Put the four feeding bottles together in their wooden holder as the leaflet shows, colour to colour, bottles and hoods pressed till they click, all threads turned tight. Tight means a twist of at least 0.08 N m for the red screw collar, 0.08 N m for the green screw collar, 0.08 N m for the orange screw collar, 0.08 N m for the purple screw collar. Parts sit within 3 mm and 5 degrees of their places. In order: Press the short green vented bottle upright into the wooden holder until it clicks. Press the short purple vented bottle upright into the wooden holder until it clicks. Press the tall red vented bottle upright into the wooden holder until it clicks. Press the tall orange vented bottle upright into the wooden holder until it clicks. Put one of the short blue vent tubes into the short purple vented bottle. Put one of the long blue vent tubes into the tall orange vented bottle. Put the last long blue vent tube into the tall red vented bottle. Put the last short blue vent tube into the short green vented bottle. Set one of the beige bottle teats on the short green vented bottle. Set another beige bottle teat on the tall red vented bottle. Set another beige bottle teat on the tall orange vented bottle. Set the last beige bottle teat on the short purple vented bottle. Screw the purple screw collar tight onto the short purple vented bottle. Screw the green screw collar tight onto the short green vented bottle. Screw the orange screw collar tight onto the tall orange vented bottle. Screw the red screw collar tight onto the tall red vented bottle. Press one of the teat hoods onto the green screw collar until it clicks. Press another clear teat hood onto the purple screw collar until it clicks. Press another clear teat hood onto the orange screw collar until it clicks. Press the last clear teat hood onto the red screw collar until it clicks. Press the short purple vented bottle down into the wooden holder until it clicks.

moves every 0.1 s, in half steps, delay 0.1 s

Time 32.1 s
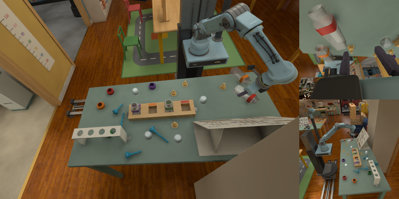C555 R611678374474591532418497443057e592609427

R575534505513492505500
R553528502509496504500
R528514501506498501500
R508504500
hold
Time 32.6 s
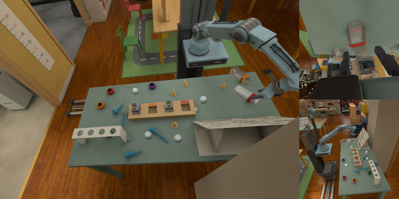C555 R627685375469587539421500439057e602620424

hold
R494534509
R488566518e480506490
R489568516e480510488
R492548511
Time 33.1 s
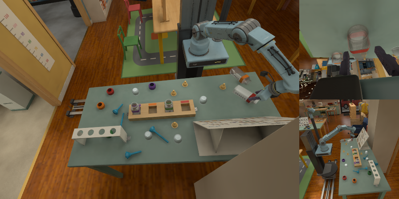C555 R625694378470587539421500439057e599621422

R493532505
R494516499
R496506499
hold
hold
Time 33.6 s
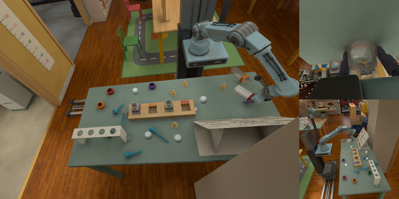C555 R623700378470587539421500439057e598622421

R500500498500500500483
hold
R500500500
hold
hold
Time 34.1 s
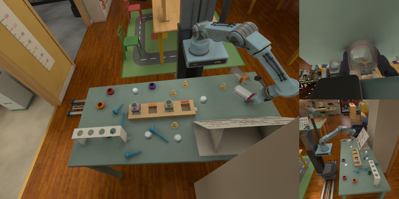C555 R623700378470587539421500439047e599622421

hold
R500500500500500500490
hold
hold
hold
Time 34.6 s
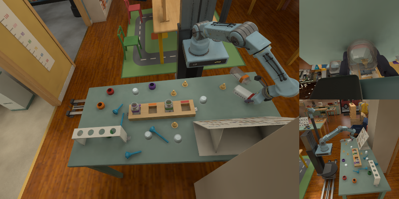C555 R623700378470587539421500439047e598622421

hold
R498476500497504505500
R490452498494510511500
R467436493484524521500
R437434488475538534500
R418442484470544539500
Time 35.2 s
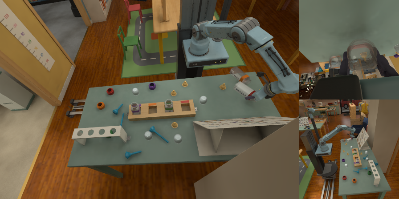C555 R620691378466586536416489447047e599616424

R412454483468544540500
R404460481466544540500
R402464481464542538500e479474512
R398468478460542537500
R398474478459542535500
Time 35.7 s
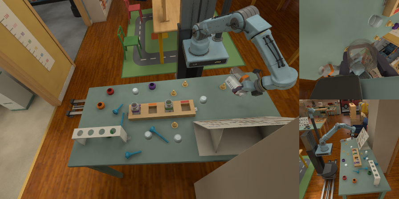C555 R595678373448581527415447495047e595606430

R400474480455540534500
R398476480453540533500
R400478478451538529500
R398480478449536529500
R398482480448534528500e473492501
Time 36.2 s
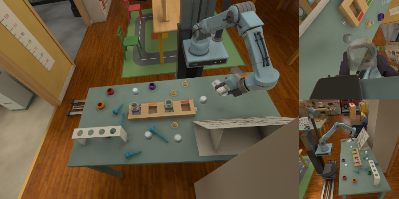C555 R564671366431571516447436555047e589601432

R400484478446534526500
R396486478444532526500
R400488478444530524500
R404490479443528521500
R404494481443526519500
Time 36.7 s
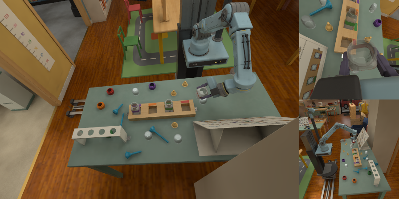C555 R536667360418558505483467593047e582601431

R422500485452520515500
R443502487466512510500
R471502494481506504500
hold
hold
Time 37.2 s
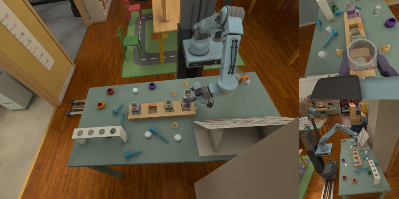C555 R520666357413549498497499600047e578603429

hold
hold
hold
R502508500500502502500
R502516500
R502520500
